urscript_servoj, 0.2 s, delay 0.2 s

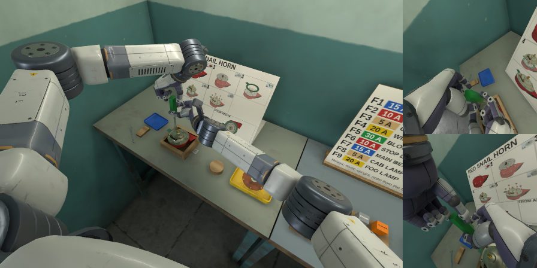R joints 58 -16 -82 49 -2 -12 139, 591 357 164, -4 95 -31, 100 4 0, 11, tips 15 29 124, 15 65 125, 6 45 62, -10 42 56, -22 41 51. L joints 92 46 -99 88 62 -105 127, 593 362 206, 1 0 -100, -6 -100 0, 23, tips 15 -20 124, 15 -74 125, 6 -43 74, -10 -40 66, -22 -39 60. Torso joints 775. Base. Head 24 48. Camera 122 32 645, 61 27 -74, 41 -91 0
servoj([1.0128, -0.2717, -1.4304, 0.8507, -0.0332, -0.2089, 2.4241]) # right
rq_move(226) # right
set_thumb([0.015, 0.029, 0.124]) # right
set_index([0.015, 0.065, 0.125]) # right
set_middle([0.006, 0.045, 0.062]) # right
set_ring([-0.010, 0.042, 0.056]) # right
set_little([-0.022, 0.041, 0.051]) # right
servoj([1.6113, 0.8043, -1.7327, 1.5395, 1.0883, -1.8335, 2.2083]) # left
rq_move(193) # left
set_thumb([0.015, -0.020, 0.124]) # left
set_index([0.015, -0.074, 0.125]) # left
set_middle([0.006, -0.043, 0.074]) # left
set_ring([-0.010, -0.040, 0.066]) # left
set_little([-0.022, -0.039, 0.060]) # left
set_torso([0.775])
set_base([0.000, 0.000, 0.0000])
set_head([0.4197, 0.8376])

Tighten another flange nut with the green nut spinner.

servoj([1.0093, -0.2748, -1.4271, 0.8468, -0.0341, -0.2076, 2.4186]) # right
rq_move(255) # right
set_thumb([0.016, 0.041, 0.121]) # right
set_index([0.017, 0.054, 0.122]) # right
set_middle([0.007, 0.044, 0.063]) # right
set_ring([-0.011, 0.042, 0.057]) # right
set_little([-0.021, 0.041, 0.051]) # right
servoj([1.7110, 0.6194, -1.9456, 1.1888, 1.5067, -1.9277, 2.6671]) # left
rq_move(192) # left
set_index([0.015, -0.073, 0.125]) # left
set_middle([0.006, -0.044, 0.074]) # left
set_little([-0.021, -0.039, 0.060]) # left
set_torso([0.776])
set_base([0.000, 0.000, -0.0004])
set_head([0.4180, 0.8374])
